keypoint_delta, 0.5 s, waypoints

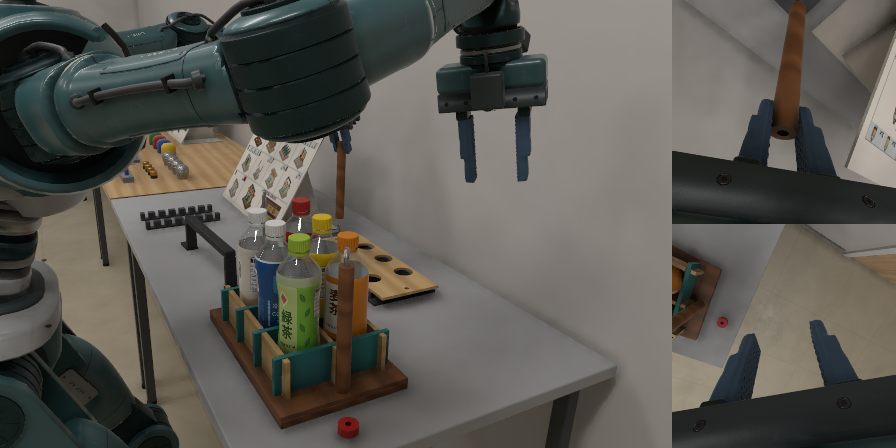R 186 150 623, 17 99 2, 92 -15 -37, 46. L 23 281 1370, 23 90 38, -85 0 53, 20. Base. Camera 1262, 1 33 94, 100 -2 0

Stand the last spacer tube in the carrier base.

R500500500 L433411379565500453515500459 B500500500
